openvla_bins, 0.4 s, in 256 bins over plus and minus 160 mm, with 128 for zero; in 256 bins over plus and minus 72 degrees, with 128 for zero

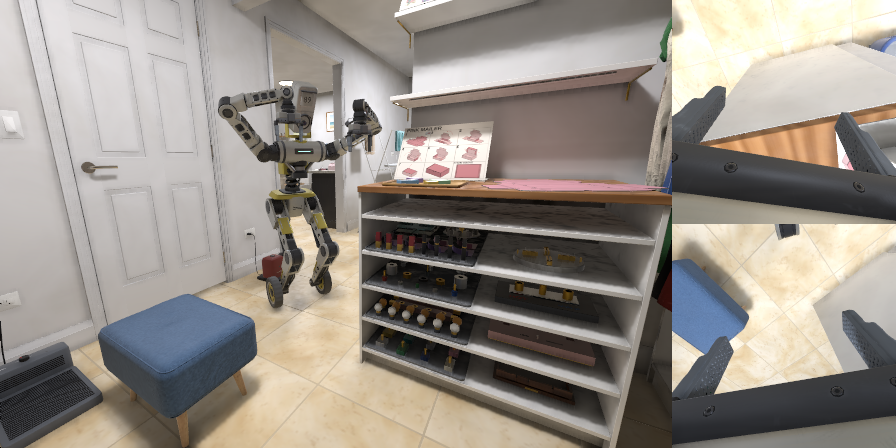R -227 -415 1398, 2 98 22, 86 -13 49, 110. L 123 -380 1456, 2 98 22, 86 -13 49, 110. Base. Camera 957, -2 -98 -22

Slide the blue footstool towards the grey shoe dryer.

127 128 128 128 128 128 255 128 128 127 128 128 128 255 102 130 108
